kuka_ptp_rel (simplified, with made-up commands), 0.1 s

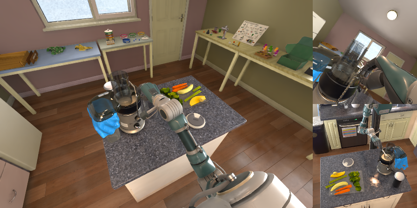R joints 8 20 3 120 21 -44 8, 599 -204 297, 70 14 -70, 71 2 71, 5, tips 15 37 124, 24 57 125, 6 57 126, -10 40 66, -22 39 60. Torso joints 914. Base. Head -28 45. Camera 124 -43 724, 62 -33 -71, -47 -88 0

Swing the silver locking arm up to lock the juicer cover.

PTP_REL {A1 0.19, A2 -0.56, A3 -0.82, A4 0.53, A5 -1.67, A6 -0.41, A7 -0.43}
GRIP(5.4)
